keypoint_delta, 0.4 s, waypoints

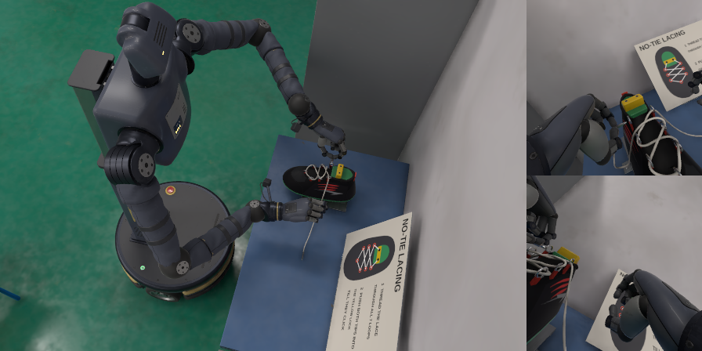R 250 1511 712, 87 50 -1, 49 -87 -8, 4, tips 17 33 106, 18 61 108, 6 43 74, -10 40 66, -22 40 59. L 294 1493 900, 20 88 -44, -90 34 26, 0, tips 18 -37 106, 19 -52 108, 7 -45 62, -10 -43 56, -22 -42 51. Base. Camera 1637, 3 87 49, 100 -4 0

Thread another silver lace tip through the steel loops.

R502493511498503495499503496t500500500i500500501m500500500r500500499l500500499 L500500499499500499499500499t500496498i501505497m500500501r500501500l500500500
